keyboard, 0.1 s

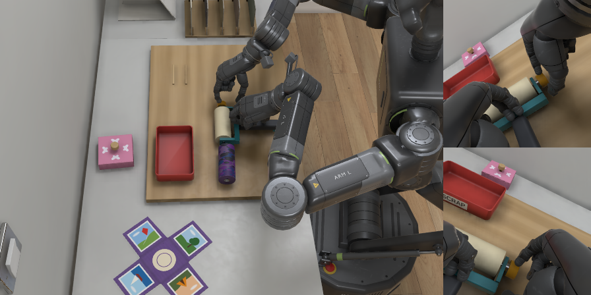R 70 1094 939, 3 97 -25, -100 3 -2, 20, tips 16 26 124, 15 79 126, 7 43 74, -10 40 66, -21 40 59. L 126 1093 866, 0 99 16, 100 0 -1, 52, tips 15 -13 124, 24 -80 125, 6 -80 125, -10 -40 66, -21 -40 59. Camera 1160, 3 82 57, 100 -4 0

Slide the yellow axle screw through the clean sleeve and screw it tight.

R> a3 f6 x12 thumb 0 -1 0 L> z7
